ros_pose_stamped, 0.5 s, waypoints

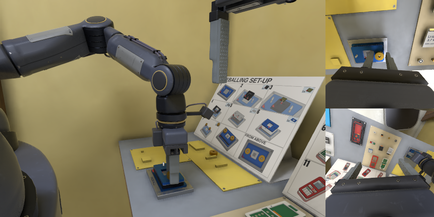R 336 -335 1078, 0 0 -100, 0 100 0, 110. L 410 -111 843, 0 0 -100, -55 -83 0, 34. Base. Camera 125 -402 1078, 65 74 -18, 75 -67 -2
right_pose: {position: {x: 0.3356, y: -0.3350, z: 1.0777}, orientation: {x: 0.000, y: -1.000, z: -0.001, w: 0.001}}
right_gripper: {position: 0.1100}
left_pose: {position: {x: 0.4096, y: -0.1107, z: 0.8435}, orientation: {x: -0.957, y: 0.289, z: -0.002, w: 0.000}}
left_gripper: {position: 0.0345}
base: {forward: 0.0000, left: 0.0000, turn_left: 0.000}

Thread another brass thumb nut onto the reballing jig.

right_pose: {position: {x: 0.3355, y: -0.3350, z: 1.0777}, orientation: {x: 0.000, y: -1.000, z: 0.000, w: 0.000}}
left_pose: {position: {x: 0.4414, y: -0.1058, z: 0.8658}, orientation: {x: -0.977, y: 0.212, z: -0.001, w: 0.001}}
